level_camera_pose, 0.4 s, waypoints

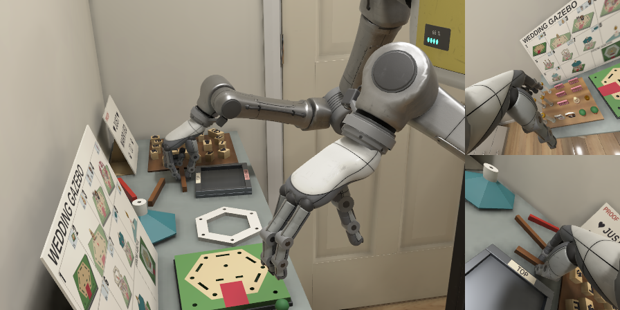R -159 577 1229, 0 100 0, -99 0 -17, 2, tips 16 37 134, 17 62 136, 6 47 80, -11 44 71. L 85 379 574, 0 100 0, 91 0 41, 104, tips 9 10 133, 25 -112 135, 6 -113 135, -11 -113 131. Base. Camera 596, -2 39 92, 100 5 0
R460644557500600500401500483002t500500500i500500500m500500500r500500500 L521595393500600500591500541104t500500500i500500500m500500500r500500500 B500500500

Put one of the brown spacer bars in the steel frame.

R460641557500600500401500484000t501511496i502489495m500500495r500500496 L521595394500600500591500541104
